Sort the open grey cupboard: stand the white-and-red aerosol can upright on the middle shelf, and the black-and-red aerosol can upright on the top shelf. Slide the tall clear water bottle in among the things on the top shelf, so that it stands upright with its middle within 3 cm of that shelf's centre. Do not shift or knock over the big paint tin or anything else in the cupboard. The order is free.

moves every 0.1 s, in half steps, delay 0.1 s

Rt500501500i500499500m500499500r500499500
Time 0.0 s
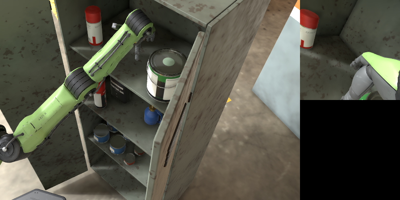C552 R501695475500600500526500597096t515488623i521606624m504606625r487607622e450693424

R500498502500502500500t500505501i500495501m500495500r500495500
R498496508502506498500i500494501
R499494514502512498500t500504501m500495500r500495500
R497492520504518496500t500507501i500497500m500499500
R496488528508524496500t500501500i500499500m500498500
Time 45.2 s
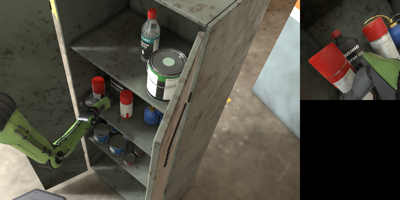C552 R449809507470535589595500532063t515506625i521583625m504585625r488584622e415768393

Rt503546488i500474495m500486497r500493499
hold
R500492500t503546487i499471494m501484497r500493499
R500478500
R498460492
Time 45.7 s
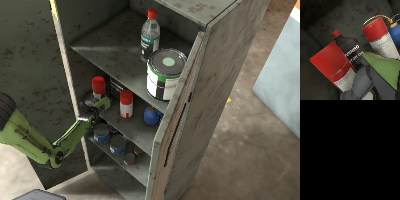C552 R449809507470535589595500532057t515510625i521581625m504583625r487583621e415768393

R491440480502498500500r501493499
R482426465504496500500
R473412451504494500500
R469406444502492500500
R465402440502490500500
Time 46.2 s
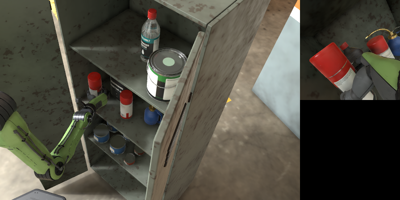C552 R445789497467534588593499536057t515510625i520581625m504583625r488582621e419767376

R463404442504488500500
R463404444504486498500
R465400450504484498500
R470394458504482500500
R472390469502482500500
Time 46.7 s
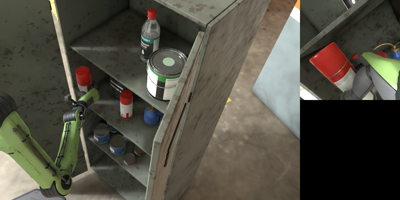C552 R437766485458533585589498545057t515510625i520581625m504583625r488582621e429758361

R475388481502482502500
R477386491502480502500
R478386501502480502500
R478388509504482502500
R479386515506484504500
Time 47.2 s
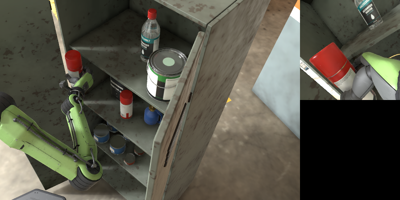C552 R430737481444531577580498560057t515510625i520581625m504583625r488582621e458731359

R481386519510486505500
R487388521514490505500
R499400520516496503500
R513422515516506501500
R517450511514508499500
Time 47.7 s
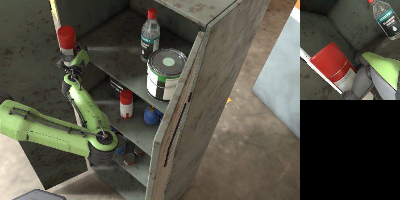C552 R427710486437522574575494566057t515510625i520581625m504583625r488582621e472704369

R508476504
hold
hold
hold
R516490503502510498500
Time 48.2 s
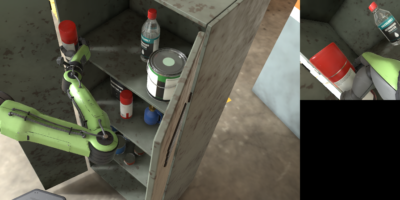C552 R429705487439518577577491563057t515510625i520581625m504583625r488582621e473704370

R534484506504520496500
R548482505504528494500
R556486505506534494500
R556488503508538496500
R550492503508538498500
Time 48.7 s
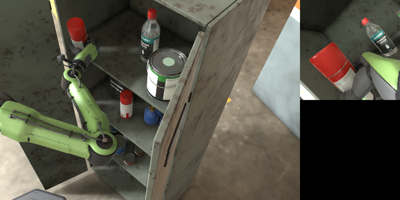C552 R443702489462517591590485541057t515509625i520581625m504583625r488582621e470715372

R542492506504536502500
R539494510500536504500
R533496518494536506500
R528498531487532511500
R521502549481524515500
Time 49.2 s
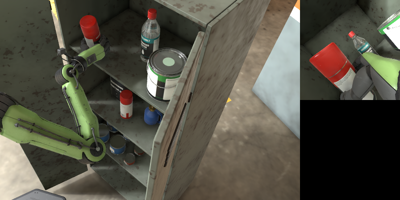C552 R453701492489517598598488513057t515509625i520581625m504583625r488582621e458739385

R516508563477514515500
R508514572479504511500
R506518566484498507500
R503516546490496505500
R501516526496496502500
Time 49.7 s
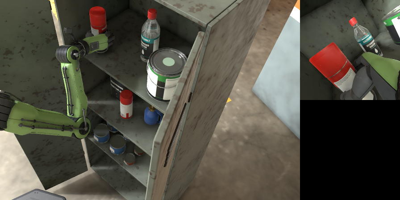C552 R456706510494534594600500507057t515509625i520581625m504583625r488582621e438750419

R500514508
R500514500
hold
R498502498
hold
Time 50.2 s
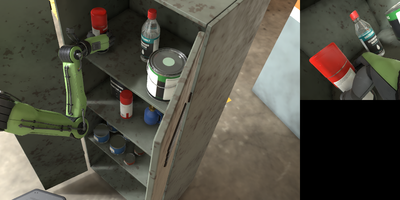C552 R456709511492534594600500508057t515509625i521581625m504583625r488582621e437751418

hold
R500502500t501536492i500479496m500489498r500495500
Rt500513499i500493499m500496499r500498500
Rt500499500i500501500m500501500r500501500
Rt500499500i500502500m500502500r500502500
Rt500498500i500504500m500504500r500504500
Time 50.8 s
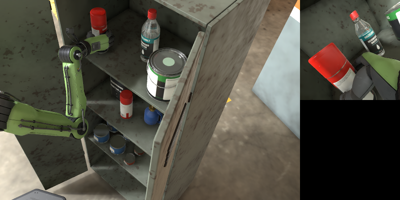C552 R456709511492534594600500508061t515506625i521582625m504583625r488583621e437752418

Rt500498500i500504500m500504500r500505500
Rt500490499i500511500m500511500r500511500
Rt500485499i500514501m500517500r500517500
Rt500489499i500512500m500512500r500511500
Rt500496500i500506500m500505500r500505500
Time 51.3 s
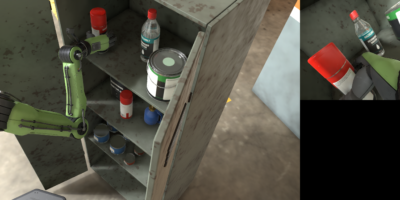C552 R457709511492534594600500508084t515496624i521595626m504596625r488596622e437752418

R500498498
R499494490498502502500
R499490478498506504500
R498484462498510506500t500501500
R497480448496512508500
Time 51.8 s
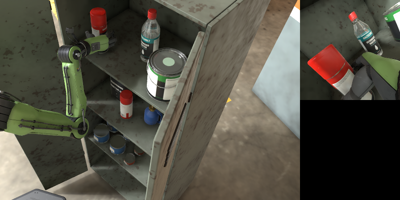C552 R456708508494535594600502505094t515492624i521601626m504601625r488601622e439751417

R494476432494516508500
R492480420492518508500
R490504426489518511500
R493530442487514513500
R490552464487510515500
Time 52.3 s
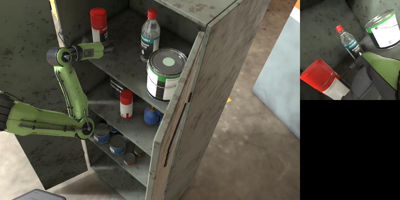C552 R456705492504540592599509492093t515493624i521601626m504601625r488601622e444748415

R489556483487506515500
R492538494
R496516500
hold
hold
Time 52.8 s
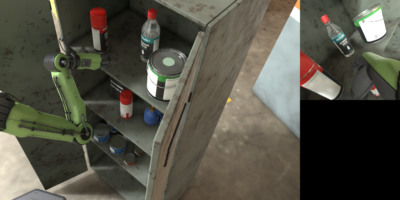C552 R454715487505548588597517486093t515493624i521601626m504601625r488601622e442751411

hold
hold
R498500502
R498500502500500500500
R498500502
hold
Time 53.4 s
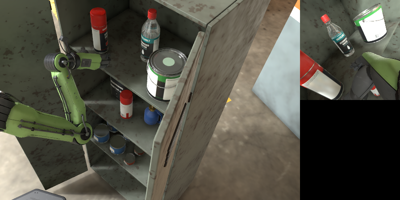C552 R454716487504548588597517486093t515493624i521601626m504601625r488601622e442751411

R500500500500500500500
hold
hold
hold
hold
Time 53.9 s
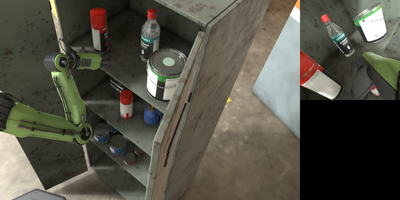C552 R454716487504548588597518486093t515493624i521601626m504601625r488601622e442751411

hold
hold
hold
hold
hold
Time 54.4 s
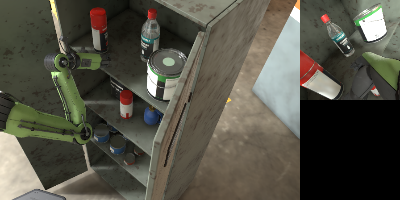C552 R454716487504548588597518486093t515493624i521601626m504601625r488601622e442751411

done
